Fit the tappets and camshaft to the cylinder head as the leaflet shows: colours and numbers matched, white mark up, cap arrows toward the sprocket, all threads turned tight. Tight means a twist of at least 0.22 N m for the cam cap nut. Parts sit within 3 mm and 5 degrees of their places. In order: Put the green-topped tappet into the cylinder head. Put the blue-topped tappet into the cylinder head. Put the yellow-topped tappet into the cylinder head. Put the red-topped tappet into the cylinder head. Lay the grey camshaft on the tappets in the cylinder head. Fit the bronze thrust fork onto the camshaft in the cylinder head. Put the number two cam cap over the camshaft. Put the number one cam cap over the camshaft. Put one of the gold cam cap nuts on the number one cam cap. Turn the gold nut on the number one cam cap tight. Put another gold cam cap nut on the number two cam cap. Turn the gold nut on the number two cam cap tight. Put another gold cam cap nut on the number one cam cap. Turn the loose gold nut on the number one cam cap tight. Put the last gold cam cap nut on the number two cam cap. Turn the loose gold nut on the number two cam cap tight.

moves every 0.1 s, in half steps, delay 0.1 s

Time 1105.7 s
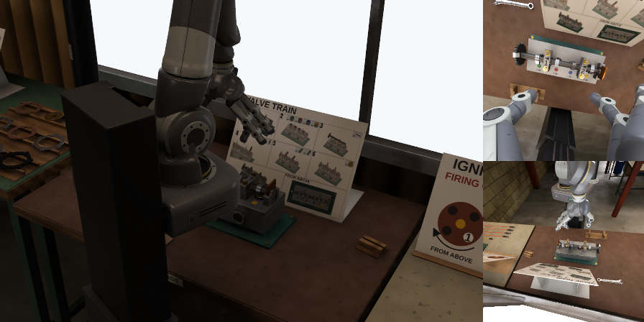C531 R485696620500600500593500462100t500438676i530625657m500560678r470624657e483554553

done
